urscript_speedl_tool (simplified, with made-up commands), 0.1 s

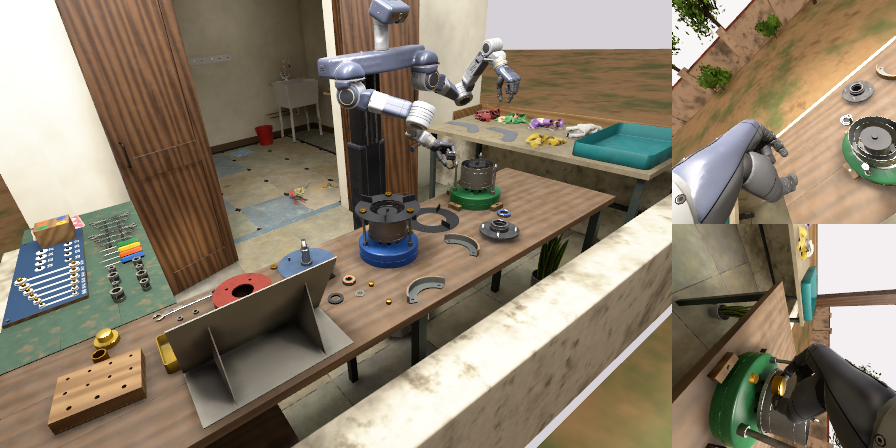R 486 637 1691, 34 72 -61, 87 0 49, 10, tips 15 30 124, 16 65 125, 7 45 63, -10 43 56, -22 42 51. L 713 359 1718, 0 100 0, -48 0 88, 16, tips 15 -25 124, 15 -68 126, 6 -44 75, -10 -40 66, -22 -39 60. Base. Camera 782, -4 47 88, 100 9 0

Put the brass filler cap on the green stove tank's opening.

right: speedl(in_tool([0.024, 0.058, 0.108, -0.13, -0.04, -0.11]), a=5)
right: rq_move(255)
right: set_thumb([0.000, 0.000, 0.000])
right: set_index([0.000, 0.000, 0.000])
right: set_middle([0.000, 0.000, 0.000])
right: set_ring([0.000, 0.000, 0.000])
right: set_little([0.000, 0.000, 0.000])
left: speedl(in_tool([0.000, 0.000, 0.000, 0.00, 0.00, 0.00]), a=5)
left: rq_move(213)
left: set_thumb([0.000, 0.000, 0.000])
left: set_index([0.000, 0.000, 0.000])
left: set_middle([0.000, 0.000, 0.000])
left: set_ring([0.000, 0.000, 0.000])
left: set_little([0.000, 0.000, 0.000])
set_base([0.000, 0.000, 0.00])
